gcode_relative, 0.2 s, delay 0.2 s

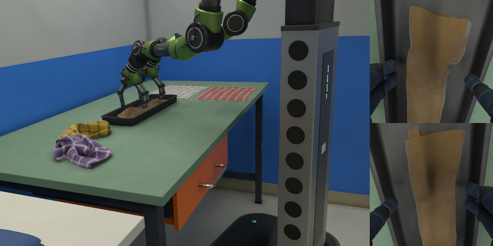R 613 10 860, 0 -1 -100, -97 -24 0, 90, tips 0 -54 145, 12 53 147, -12 53 147. L 575 166 858, -1 0 -100, 97 24 -1, 90, tips 0 54 145, 12 -53 147, -12 -53 147. Base. Camera -498 1246 1204, 57 -77 -28, -81 -58 -5

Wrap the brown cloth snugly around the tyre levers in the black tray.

T1 G91 G1 X-0.4 Y0.1 Z0.3 A0.0 B0.0 C0.0 S90.5
T2 G91 G1 X0.0 Y0.0 Z0.0 A0.0 B0.0 C0.0 S90.1
